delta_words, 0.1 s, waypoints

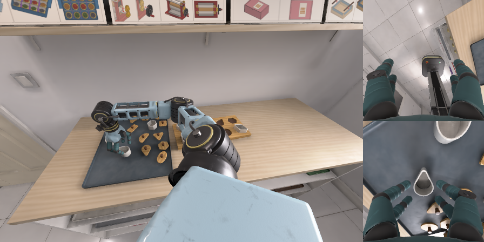R -300 510 370, 0 100 0, 24 0 97, 48, tips 18 -32 131, 19 32 131, -19 32 131, -19 -32 131. L -526 266 -98, 0 100 0, 34 0 94, 112, tips 19 66 131, 19 -66 131, -19 -66 131, -19 66 131. Base. Head -70 42. Camera 578, 0 67 74, 100 0 0

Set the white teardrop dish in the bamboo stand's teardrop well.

R down 19 tipaway 0 open 1t500500500i500500500m500500500r500499500 L away 1 tipaway 0 B500500500 E504500
